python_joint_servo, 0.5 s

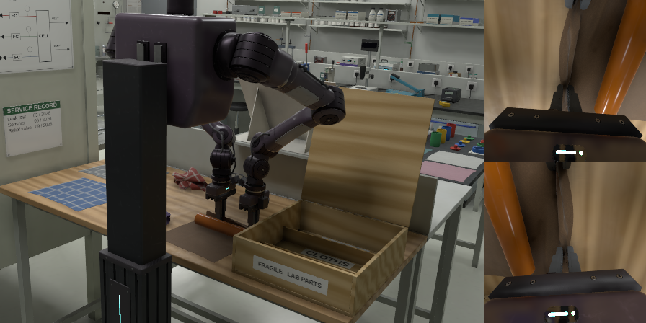R joints 64 19 -117 87 -53 -23 66, 350 -67 863, 0 0 -100, 100 0 0, 9. L joints 62 21 -114 87 -54 -25 63, 354 73 863, 0 0 -100, -100 0 0, 9. Torso joints 941. Base. Camera -982 -932 1544, 79 55 -28, 58 -81 4
right.servo_j([1.118, 0.337, -2.037, 1.526, -0.928, -0.399, 1.160])
right.gripper.move(0.009)
left.servo_j([1.082, 0.375, -1.981, 1.526, -0.944, -0.431, 1.107])
left.gripper.move(0.009)
torso.move(0.941)
base.move(0.000, 0.000, 0.000)

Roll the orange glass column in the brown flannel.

right.servo_j([1.112, 0.340, -2.038, 1.539, -0.928, -0.410, 1.168])
right.gripper.move(0.000)
left.servo_j([1.074, 0.379, -1.984, 1.539, -0.943, -0.443, 1.115])
left.gripper.move(0.000)
